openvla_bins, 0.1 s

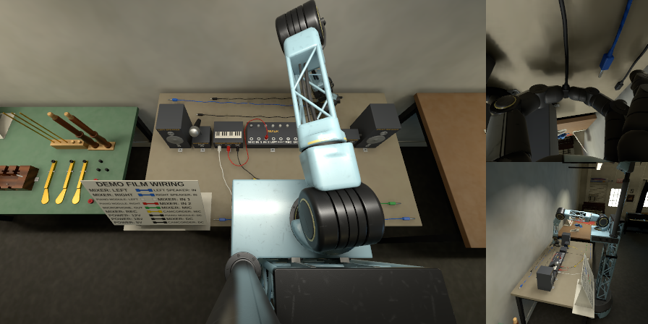R 503 -278 1255, 49 25 84, 13 -97 21, 5, tips 0 -17 156, 30 108 169, 0 11 160, -30 102 173. Base. Head 0 69. Camera 1113, 0 -36 -93

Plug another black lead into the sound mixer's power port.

125 125 123 136 129 139 0 128 128 128 128 126 129 128 128 128 128 129 127 128 128 128 128 128
